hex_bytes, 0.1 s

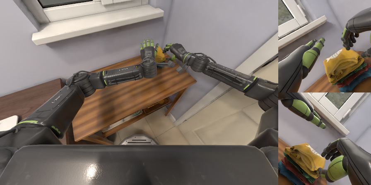R 175 391 538, -33 73 60, -43 -68 59, 31, tips 14 24 124, 21 70 125, 4 70 125, -13 71 121, -28 72 109. L 72 389 509, 10 80 59, 6 59 -81, 30, tips 55 -104 74, 27 -143 97, 4 -153 102, -17 -145 97, -39 -119 89. Base. Head 0 57. Camera 521, 0 84 54, 100 0 0

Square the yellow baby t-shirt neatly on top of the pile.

800800800800800800ABE8008008008008008008008008008008008008008008007FE7DF7FF7D483A761B02800800800800800800800800800800800800800800800800800800800800
